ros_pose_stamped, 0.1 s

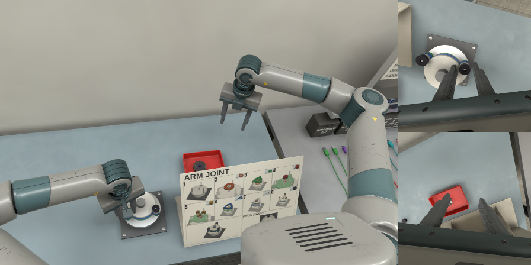R 646 -219 228, 0 0 -100, -59 -80 0, 68. L 455 210 109, 0 0 -100, -26 96 0, 37. Base. Camera 59 170 1079, 54 -24 -80, -29 -95 9
right_pose: {position: {x: 0.6463, y: -0.2195, z: 0.2285}, orientation: {x: 0.950, y: -0.313, z: 0.001, w: 0.001}}
right_gripper: {position: 0.0685}
left_pose: {position: {x: 0.4554, y: 0.2103, z: 0.1087}, orientation: {x: 0.133, y: -0.991, z: 0.000, w: 0.001}}
left_gripper: {position: 0.0372}
base: {forward: 0.0000, left: 0.0000, turn_left: 0.000}

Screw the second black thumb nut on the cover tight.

right_pose: {position: {x: 0.6464, y: -0.2195, z: 0.2283}, orientation: {x: 0.950, y: -0.313, z: 0.001, w: 0.001}}
left_pose: {position: {x: 0.4555, y: 0.2107, z: 0.1082}, orientation: {x: 0.433, y: -0.901, z: 0.000, w: 0.001}}
base: {forward: 0.0001, left: -0.0001, turn_left: 0.000}
